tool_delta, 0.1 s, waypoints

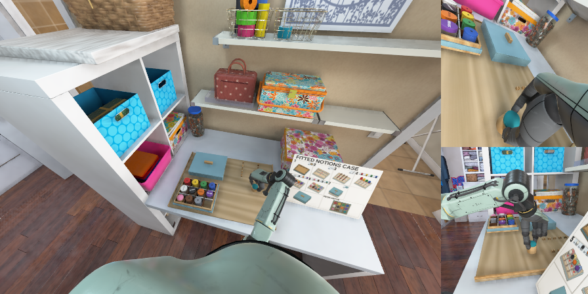R 216 824 462, 0 100 0, -55 0 83, 18, tips 19 29 149, 20 81 150, 8 52 86, -13 49 77. Base. Head 33 46. Camera 877, 0 72 70, 100 0 0

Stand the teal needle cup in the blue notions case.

R509502450500500501485t501510498i501490498m500500494r500500496 B500500500 E500502
